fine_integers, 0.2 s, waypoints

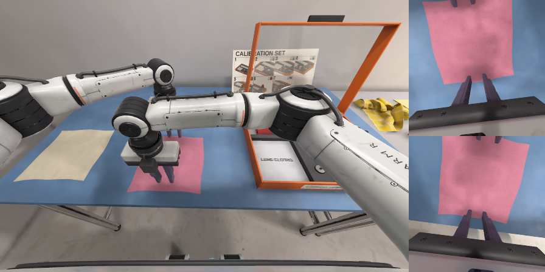R 347 128 45, 0 -1 -100, -2 -100 1, 31. L 546 126 45, 0 0 -100, 2 100 0, 33. Base. Head 0 48. Camera 149 0 471, 67 0 -74, 0 -100 0
34650,12828,4538,31342,-258,23,3141,54631,12649,4457,-344,-31365,-47,3293,0,0,0,-15,8364

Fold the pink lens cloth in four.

34651,13318,3838,31470,-126,-24,3141,54723,12651,3857,-342,-31425,-9,3293,-5,-1,4,-10,8363
